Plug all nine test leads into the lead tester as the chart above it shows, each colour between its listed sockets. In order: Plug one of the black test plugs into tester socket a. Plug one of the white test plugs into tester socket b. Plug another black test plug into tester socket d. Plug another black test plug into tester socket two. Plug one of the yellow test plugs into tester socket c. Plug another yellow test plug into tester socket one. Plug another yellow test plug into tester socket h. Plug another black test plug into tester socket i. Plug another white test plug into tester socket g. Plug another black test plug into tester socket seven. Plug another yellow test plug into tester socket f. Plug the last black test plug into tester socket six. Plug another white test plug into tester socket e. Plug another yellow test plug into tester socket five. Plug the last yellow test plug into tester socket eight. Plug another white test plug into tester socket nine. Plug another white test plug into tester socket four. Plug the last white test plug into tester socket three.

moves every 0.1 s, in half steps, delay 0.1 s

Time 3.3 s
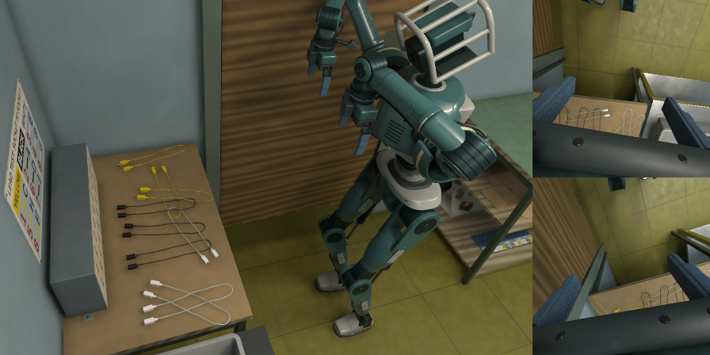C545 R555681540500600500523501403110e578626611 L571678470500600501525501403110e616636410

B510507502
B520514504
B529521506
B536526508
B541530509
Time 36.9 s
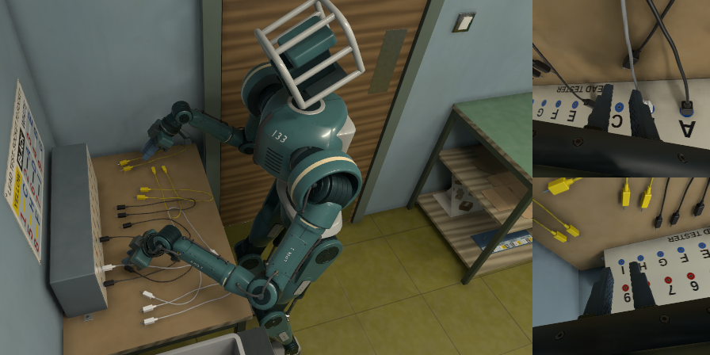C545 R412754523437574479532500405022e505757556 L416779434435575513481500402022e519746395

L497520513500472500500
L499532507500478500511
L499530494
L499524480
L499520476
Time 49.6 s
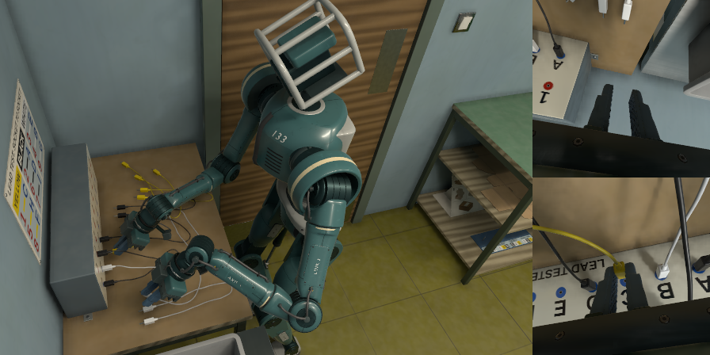C545 R406777438436574479532501405012e485751510 L443755386437574479532500405022e543743377

R500502500
R492500497
R477500494
R469498491
R471500490 L500500500
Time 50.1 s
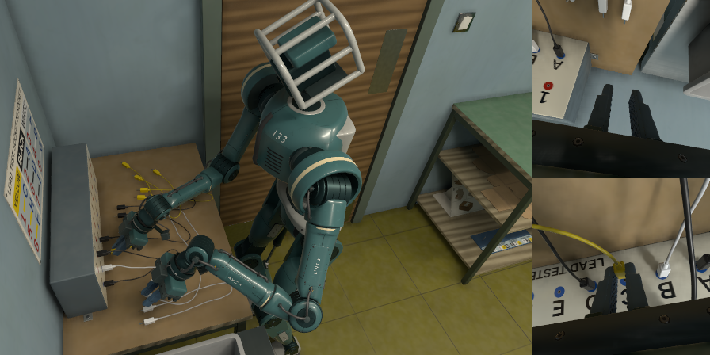C545 R403777438436574479532501405012e483749508 L443755386437574479532500405022e543743377

R479498493
hold
hold
hold
hold
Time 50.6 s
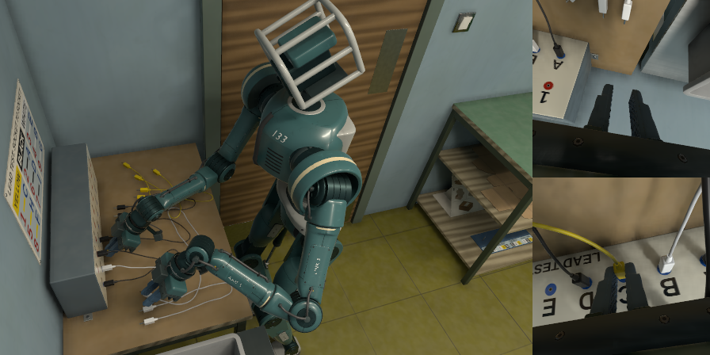C545 R400777437437574479532501405012e481747507 L443755386437574479532500405022e543743377

hold
hold
R492500497
R484500495
R474500493499500503500
R466500490496500506500
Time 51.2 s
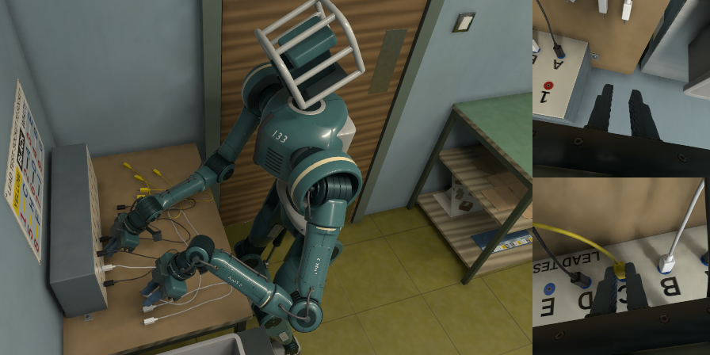C545 R399777436437575479532501405012e480746506 L443755386437574479532500405022e543743377

R471500490
R474498493
hold
hold
R490500498498500505500
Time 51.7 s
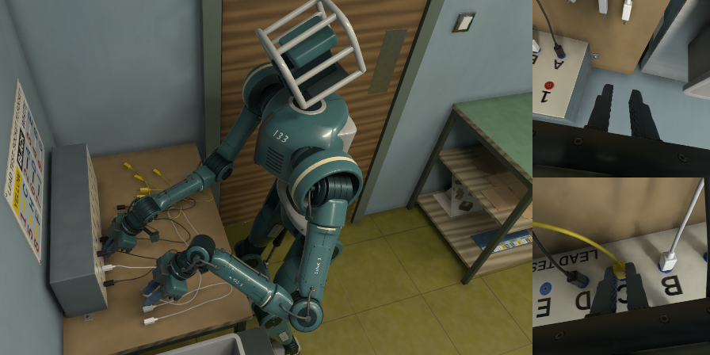C545 R397777436437575479532501405012e479745505 L443754386436574479532500405022e543743377

R501502502499500503500
R504502503
R503502501500500500500
hold
hold
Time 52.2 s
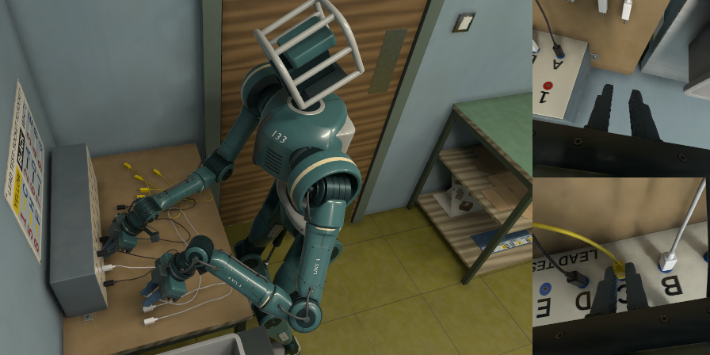C545 R397777436436574478532500405012e480746506 L443755386437574479532500405022e543743377

R503502501502500499510
hold
hold
hold
R501494502
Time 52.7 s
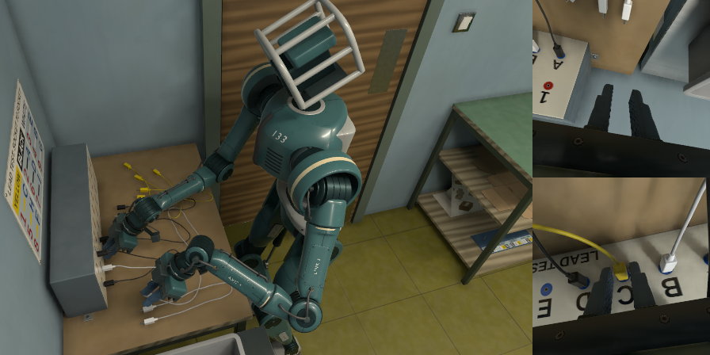C545 R398778436436574479532501405022e480746506 L443755386437574479532500405022e543743377

R511470504
R519450506
R514460506
hold
R500500500
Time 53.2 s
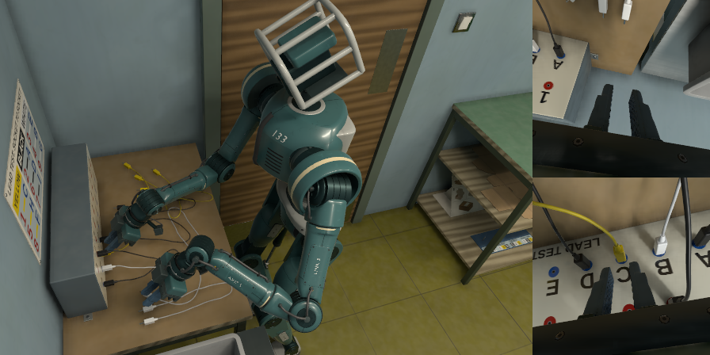C545 R401770437436574479532501405022e481747507 L443755386437574479532500405022e543743377

hold
hold
hold
R505496538500508500500 L527500482
R508494576500518500500 L554500465
R503498601500524500500 L567500456
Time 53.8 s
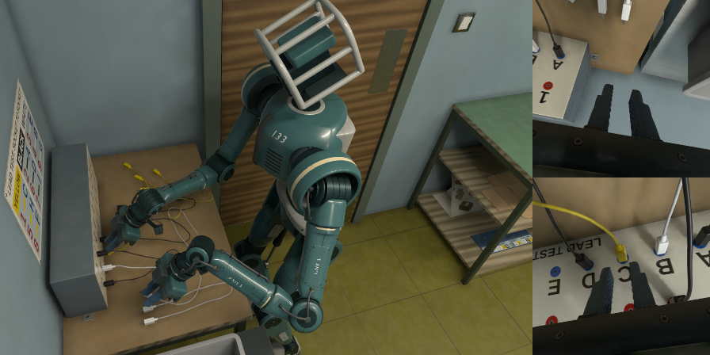C545 R401770442436574481529501404022e483750510 L446755383437575479532500405022e550741374

R491502605500526500500e513522554 L567502456498498501500e583464468
R482506609500528500500 L565502455
R483506611500528500500 L560500459
R485508610500526500500 L539500474
R485508610500526500500
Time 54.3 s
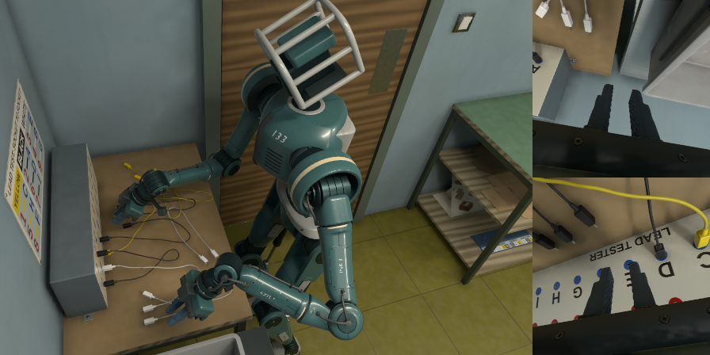C545 R399770470433574496505500400022e487755524 L463755372437574478533500405022e569732367

R484506608500528500500
R486506607502528499500
R486506607502526499500
R486506607501526502500e505504542
R486508607501526502500e503502543
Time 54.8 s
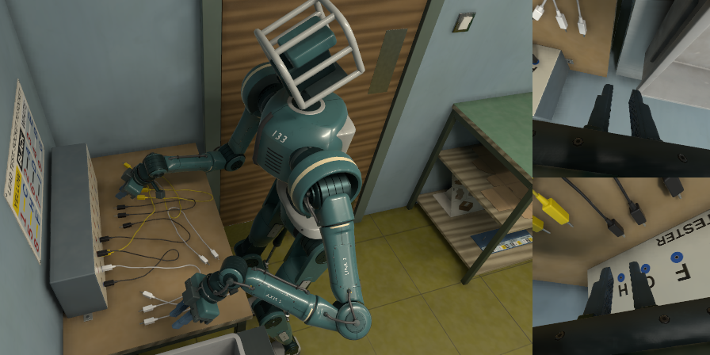C545 R395772499434574512481500402022e489757534 L464755372437574478533500405022e569732367

R486506607500528500500
R487506609500528500500
R488506608500526500500
R488506608502526499500
R489508604502526499500
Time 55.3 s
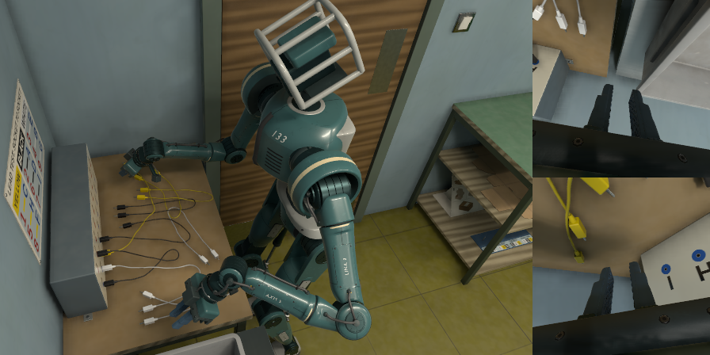C545 R391774528439574528458499409022e490756543 L463755372437574478533500405022e569732367

R490524588500522500500
R493538568500518500500
R496530538
hold
R500500500
